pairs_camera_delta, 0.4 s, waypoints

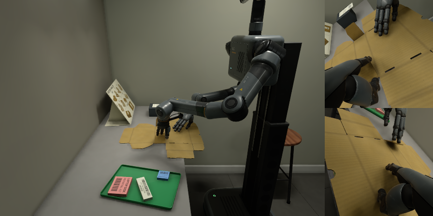R 184 142 1438, 8 91 40, -84 28 -47, 65, tips 22 66 108, 33 143 96, 6 152 102, -22 146 95. L 23 191 1172, 7 99 9, 14 8 -99, 64, tips 25 -71 103, 34 -145 95, 6 -158 94, -22 -144 97. Base. Camera 1462, -2 -94 -35

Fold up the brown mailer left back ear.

R: position x=-1 y=+6 z=+7 rotation rx=+1.3 ry=+1.7 rz=-1.6 grip=+1 thumb thumb_x=-1 thumb_y=-3 thumb_z=+3 index index_x=+0 index_y=-1 index_z=+1 middle middle_x=+0 middle_y=-4 middle_z=+4 ring ring_x=+0 ring_y=+1 ring_z=-1 | L: position x=+54 y=-1 z=+3 rotation rx=+4.3 ry=-0.5 rz=+0.1 grip=-2 thumb thumb_x=+0 thumb_y=+0 thumb_z=+0 index index_x=+0 index_y=+0 index_z=-1 middle middle_x=+0 middle_y=+2 middle_z=+3 ring ring_x=+0 ring_y=+0 ring_z=-1
